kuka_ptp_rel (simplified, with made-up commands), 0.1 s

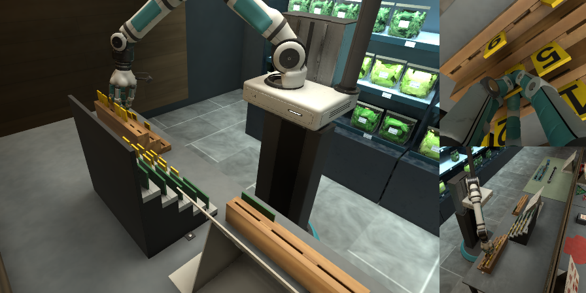R joints 51 43 86 9 46 -56, 482 -470 121, 14 0 -99, 99 -1 14, 13, tips 0 -7 148, 12 -4 151, 10 15 147, -10 15 148, -11 -4 152. Torso joints 748. Base. Camera 925 573 627, -58 -61 -55, -74 68 3

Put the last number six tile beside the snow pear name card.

PTP_REL {A1 0.03, A2 -0.86, A3 0.09, A4 -0.11, A5 0.77, A6 0.13}
GRIP(0.0)
SET_index({index_x 0.3, index_y 0.1, index_z -1.9})
SET_middle({middle_x -0.5, middle_y -0.9, middle_z -0.5})
SET_ring({ring_x 1.0, ring_y -0.9, ring_z -1.0})
SET_little({little_x -0.3, little_y 0.0, little_z -1.7})
